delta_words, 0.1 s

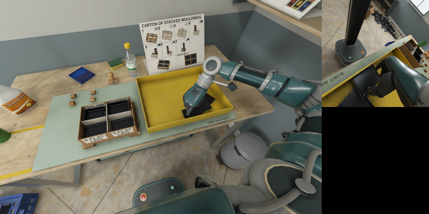R 159 516 338, 9 99 6, -74 11 -66, 38, tips 15 11 125, 15 83 125, 6 43 74, -10 40 66, -21 39 60. Base. Camera 578, 0 83 57, 100 0 0

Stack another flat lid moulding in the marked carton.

R right 2 down 22 tipleft 1 open 1t500499500i500501500m500500501r500500501l500500500 B500500500
